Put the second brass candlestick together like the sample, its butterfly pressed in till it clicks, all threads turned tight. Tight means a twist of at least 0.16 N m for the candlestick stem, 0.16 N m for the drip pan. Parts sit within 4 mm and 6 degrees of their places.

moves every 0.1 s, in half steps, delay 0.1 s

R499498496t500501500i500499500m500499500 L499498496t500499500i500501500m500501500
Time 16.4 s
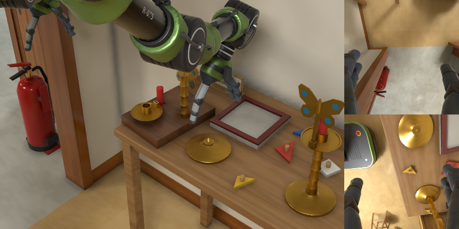C537 R522710534500600500576500565126t500425646i512574647m488574647e496628472 L401710627500600500424500435126t500575645i512426647m488426647e402636554

R499500496502500500500t500509500i500491500m500491500 L505498495502502500500t500491500i500509500m500509500
R502502498504502501500t500512500i500488500m500488500 L513500493502506500500t500488500i500512500m500512500
R503510497509506502500t500511500i500489500m500489500 L530504487506514499500t500489500i500511500m500511500
R506518501513510503500t500510499i500490499m500490499 L551506480509524496500t500489500i500511500m500511500
R508524500519514504500t500511500i500489500m500489500 L575508469511534495500t500489500i500511500m500511500
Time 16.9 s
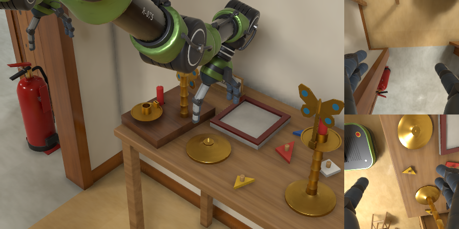C537 R522711534500600502577499564109t500436646i512562647m488562647e496628471 L403711626500600501422501437109t500564646i512438647m488438647e402637553

R511528502527516502500t500511500i500489500m500489500 L594504454511542495500t500489500i500511500m500511500
R510526498534518498500t500512500i500488500m500488500 L610498442511548495500t500489500i500511500m500511500
R506522492542518495500t500511500i500489500m500489500 L618492432509552494500t500489500i500511500m500511500
R503516487547520491500t500503500i500498500m500498500 L619488428509554494500t500489500i500511500m500511500
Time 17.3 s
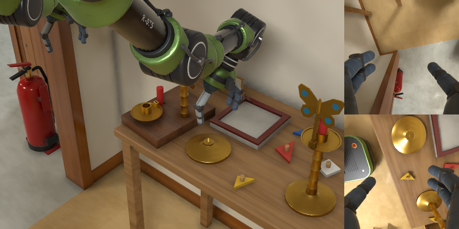C537 R524715535499599514582493557083t500449646i512549647m488549647e496633466 L417712621503600506411506455084t500551646i512450647m488450647e406643542

R502512481551520491500t500515498i500489499m500489499 L618486424509556494500t500489500i500511500m500511500
R499510478552524492500t500502500i500498500m500498500 L620484422509558494500t500499500i500501500m500501500
R500506471550526495500t500515498i500487499m500487499 L620484422507558496500t500490498i500508499m500508499
R497506468549530497500t500497500i500501500m500501500 L620482422505558497500t500496500i500504500m500504500
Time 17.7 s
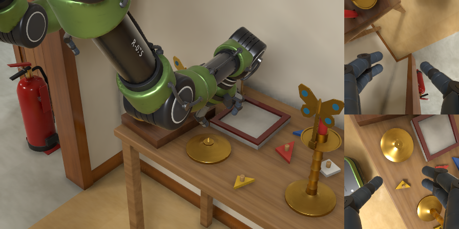C537 R524718534506592539587476544061t500461645i512540646m488540646e489645449 L436710610509599509402510484061t500540646i512462647m488462647e409648529

R498508466545532500500t500497500 L618482422504558499500t500495500i500505500m500505500
R496510464544536502500 L617482420504558499500t500492499i500507499m500507499
R498514464542538505500 L615484419502558500500t500480495i500515497m500515497
R496518462541540507500 L615484419502558500500t500501500i500501500m500501500
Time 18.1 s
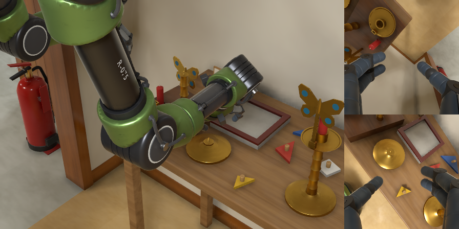C537 R524719529515579559592467521063t500460645i512540646m488540646e480652433 L455707597512599509402511516050t500533645i512467647m488467647e412650521

R497520462537542508500 L615482419502558502500i500496501m500496501
R497524462535544509500 L615482419501558504500
R497528460531546509500 L617482418501558504500
R495534460529548510500 L616482416499558506500
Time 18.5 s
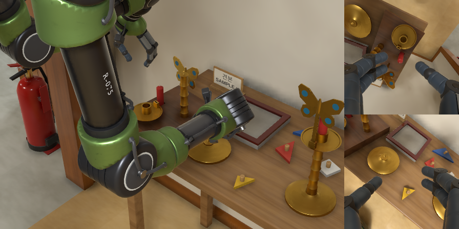C537 R524722524527567569595470493065t500459645i512540646m488540646e472655421 L474705585513599506412509547047t500533645i512469646m488469646e416650517

R495538458525548511500 L614482417499558506500
R497542458523550509500 L614482415500556508500
R496546456519550510500 L612480415500556510500
R496546456516550509500 L610480414500554510500
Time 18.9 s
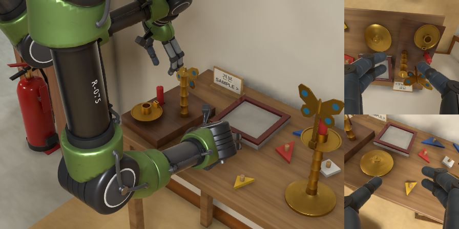C537 R524727518542559569591478464065t500459645i512540646m488540646e465655413 L492702572510599502431506572050t500534645i512468647m488468647e424649514

R497544460512546508500 L608478414500552510500
R496540464508540506500 L596478419500548510500
R497536470503534505500 L582480428500542510500
R497528476503526503500 L563482445500532508500
